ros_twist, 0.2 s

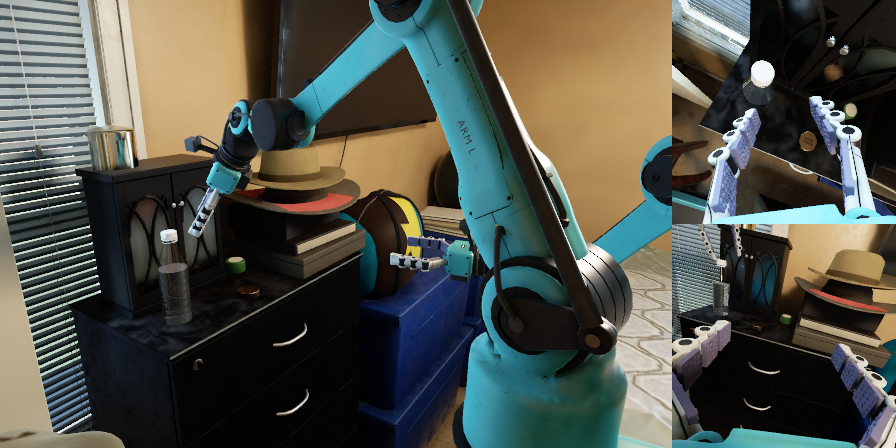R 438 556 151, -17 98 0, 98 17 0, 116. L 168 884 236, -4 61 -79, 77 52 36, 64. Camera -428 120 498, 78 55 -29, 57 -82 0

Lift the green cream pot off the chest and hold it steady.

right_twist: {linear: {x: 0.000, y: 0.000, z: 0.000}, angular: {x: 0.00, y: 0.00, z: 0.00}}
right_gripper: {position: 0.116}
left_twist: {linear: {x: 0.121, y: -0.060, z: -0.049}, angular: {x: 0.19, y: -1.10, z: 1.23}}
left_gripper: {position: 0.064}
